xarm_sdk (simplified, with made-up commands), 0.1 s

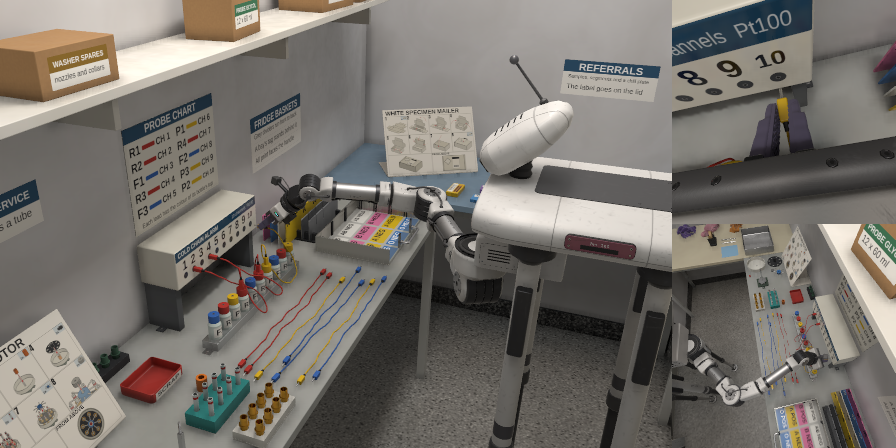R 957 -192 1026, 73 0 -68, 0 -100 0, 11. Base. Camera 18 1495 1934, 34 -84 -43, -93 -38 0
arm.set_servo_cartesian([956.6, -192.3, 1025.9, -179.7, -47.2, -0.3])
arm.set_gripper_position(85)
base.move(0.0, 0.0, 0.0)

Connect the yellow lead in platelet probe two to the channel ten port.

arm.set_servo_cartesian([958.6, -192.2, 1026.9, -179.7, -47.2, -0.4])
arm.set_gripper_position(0)
base.move(0.1, 0.0, 0.0)
